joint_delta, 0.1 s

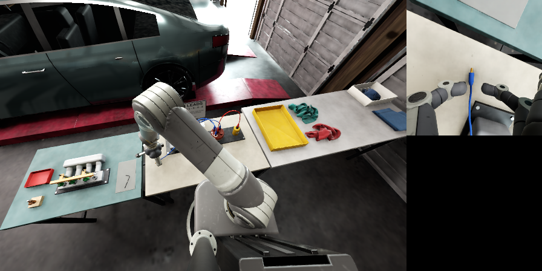R joints -53 51 -1 103 15 25 -5, 384 466 789, -3 16 -99, 86 51 6, 25, tips 0 -25 157, 30 124 157, 0 23 160, -30 125 157. Torso joints 797. Base. Camera 9 155 1653, 54 -2 -84, -3 -100 0

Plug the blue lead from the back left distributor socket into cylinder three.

R502504502500501495499499t500500500i500500500m500501500r500500500 B500500500
